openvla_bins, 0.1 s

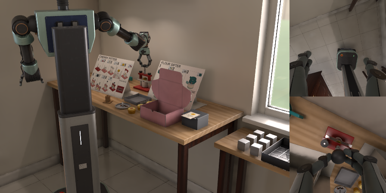R 0 -251 2569, 2 95 33, 94 10 -34, 27, tips 0 -22 145, 12 22 146, -12 22 146. L -815 -101 2293, 1 95 32, 93 -13 35, 126, tips 0 75 145, 12 -74 147, -12 -74 147. Base. Camera 796, -1 -95 -32

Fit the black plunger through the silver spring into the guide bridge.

128 133 129 128 128 128 24 128 128 128 128 128 128 128 128 128 128 128 128 128 128 128 255 128 128 128 128 128 128 128 128 128 128 128 128
